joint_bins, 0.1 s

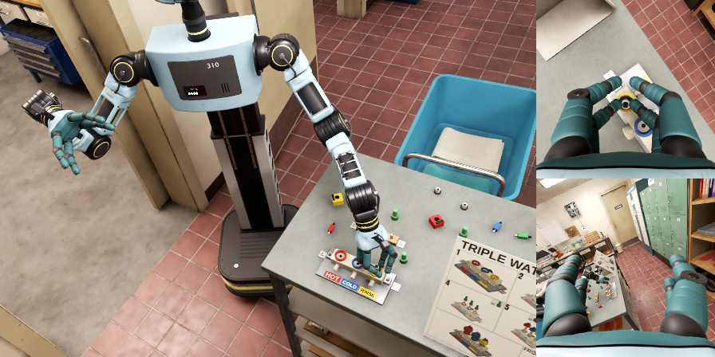R joints 25 38 20 128 -90 71 -82, 474 -214 1408, 65 75 -7, 69 -63 -35, 112, tips 19 -66 131, 19 66 131, -19 66 131, -19 -66 131. L joints 22 27 2 77 17 -74 106, 585 460 962, 43 20 -88, 40 -92 -1, 9, tips 19 12 131, 19 -12 131, -19 -13 131, -19 13 131. Torso joints 849. Base. Camera 1210 337 2080, -65 -13 -75, -3 99 -15

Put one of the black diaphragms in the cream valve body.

128 128 128 128 128 128 128 255 128 128 128 128 128 128 128 128 128 128 128 128 128 128 128 126 128 130 128 19 128 128 128 128 128 128 128 128 128 128 128 128 128 128 128 128
